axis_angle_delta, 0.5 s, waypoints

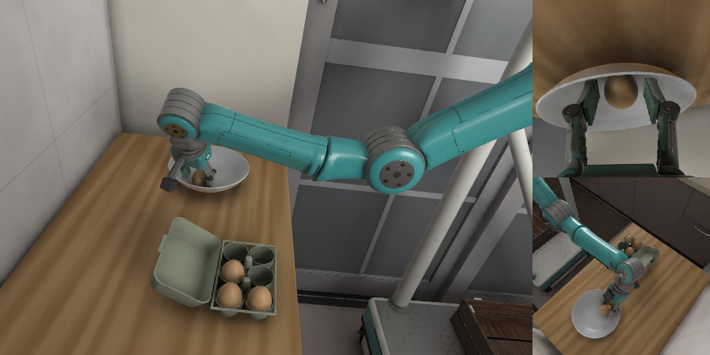R 1022 -130 41, -6 -46 -89, 95 -29 8, 51. Camera 915 577 528, -6 -83 -55, -99 -1 12

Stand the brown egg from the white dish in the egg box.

position: 0.1 0.0 0.0; rotation: -0.01 0.98 -0.20 0.1; gripper: 3.0
